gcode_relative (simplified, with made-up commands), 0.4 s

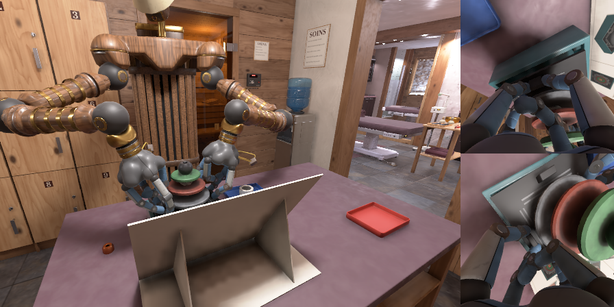R 687 -86 115, -2 34 -94, 89 43 14, 55, tips 0 -32 181, -26 0 114, 0 43 179, -13 12 180. L 646 76 111, 2 -34 -94, 89 43 -14, 48, tips 0 26 177, 13 -17 180, 0 -42 179, 26 0 114. Base. Camera 1294 -85 469, -89 32 -32, 34 94 1

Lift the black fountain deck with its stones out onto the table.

T1 G91 G1 X-1.1 Y0.5 Z46.8 A0.0 B0.7 C-1.4 S40.1
T2 G91 G1 X3.6 Y1.8 Z49.3 A-0.1 B0.6 C-1.7 S32.7
